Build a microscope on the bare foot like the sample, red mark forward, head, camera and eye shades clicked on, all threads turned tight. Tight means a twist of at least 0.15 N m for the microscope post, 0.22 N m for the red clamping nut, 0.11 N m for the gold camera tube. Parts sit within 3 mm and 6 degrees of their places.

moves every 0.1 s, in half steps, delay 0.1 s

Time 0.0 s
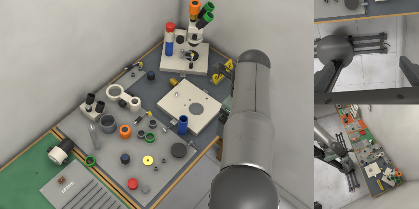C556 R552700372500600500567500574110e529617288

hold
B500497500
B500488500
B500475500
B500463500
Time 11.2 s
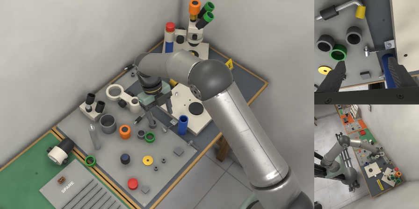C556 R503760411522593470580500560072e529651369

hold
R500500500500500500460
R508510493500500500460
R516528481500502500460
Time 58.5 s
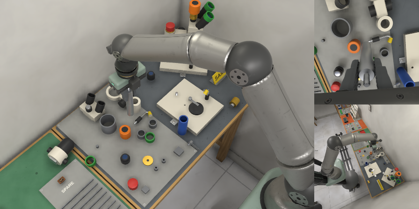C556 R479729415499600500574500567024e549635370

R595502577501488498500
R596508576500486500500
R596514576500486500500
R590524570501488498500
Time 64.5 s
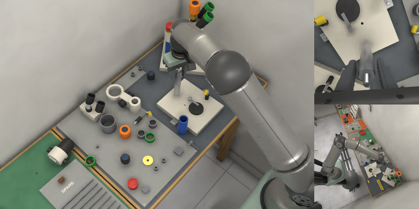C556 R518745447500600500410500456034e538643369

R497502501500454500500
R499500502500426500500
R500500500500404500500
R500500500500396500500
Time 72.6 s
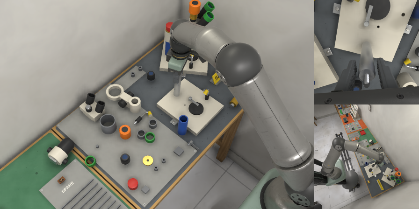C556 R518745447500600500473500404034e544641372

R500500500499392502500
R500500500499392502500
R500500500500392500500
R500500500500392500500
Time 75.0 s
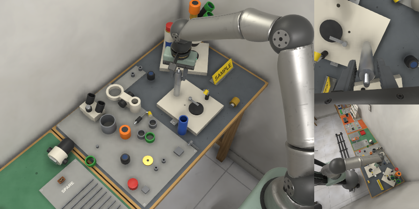C556 R519745447500600500403500524034e578641396

hold
R500500500500500500466
hold
hold
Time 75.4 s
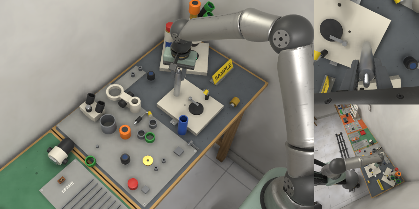C556 R519745447500600500403500523024e578641396

hold
R500500500500502500500
R500500500500522500500
R500500500500546500500
R500500500500572500500
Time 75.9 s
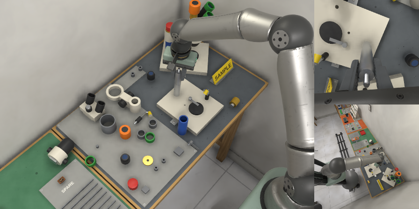C556 R519745447500600500406500534024e578641395

R500500500500596500500e482492486
R498500499500606500500
R498500499500608500500
R498500499500608500500
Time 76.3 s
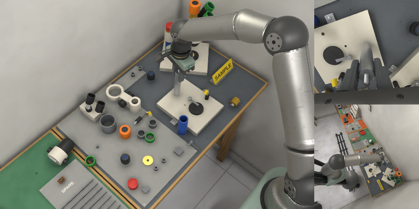C556 R519745447500600500452500588024e574639393

R498500499500608500500
R498500499500608500500
R498500499500608500500
R500500500501608498500
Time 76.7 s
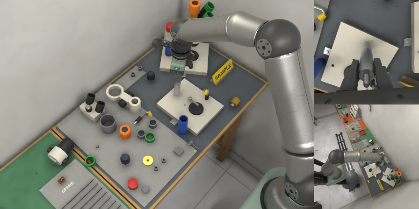C556 R519745447500600500531500595024e568638388

R500500500501610498500
R500500500501608498500
R500500500501608498500
R500500500501608498500
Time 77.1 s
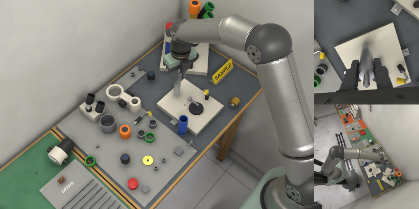C556 R519745447500600500591500541024e562637384

R500500500501608498500
R500500500500608500500
R500500500500608500500
R500500500498608499500
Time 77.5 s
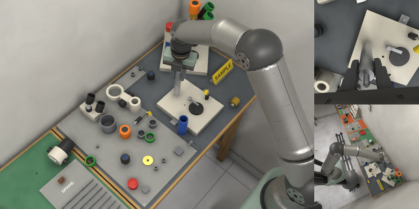C556 R518745447500600500592500461024e556637380

R500500500498608499500
R500500500500608500500
R500500500500608500500
R500500500498608499500
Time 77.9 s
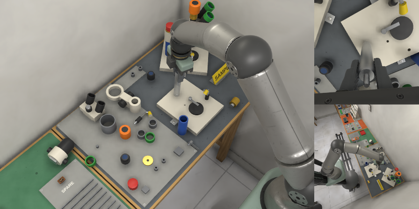C556 R518745447500600500534500406024e549639376

R500500500498608499500
R500500500500610500500
R500500500500610500500
R500500500498608499500
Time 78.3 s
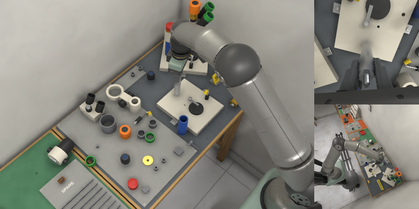C556 R518745447500600500453500412024e543641372

R500500500500604500500
R500500500500572500500
hold
hold
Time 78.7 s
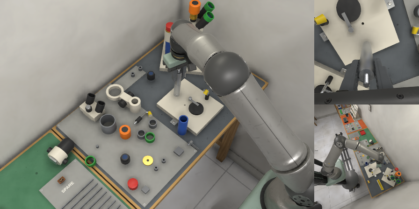C556 R518745447500600500411500455024e537644369

R500500500500500500500
R500500500500500500510
hold
hold
hold
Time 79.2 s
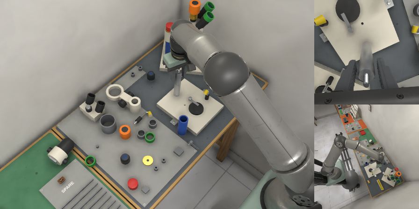C556 R518745447500600500410500456034e537644369

hold
R500500500500480500500
R501500498500454500500
R500500500500426500500
R500500500500404500500
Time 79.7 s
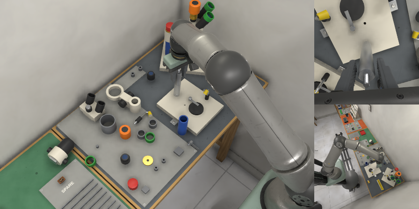C556 R518745447500600500419500441034e538643369

R500500500500394500500
R500500500498392499500
R500500500498392499500
R500500500499394502500
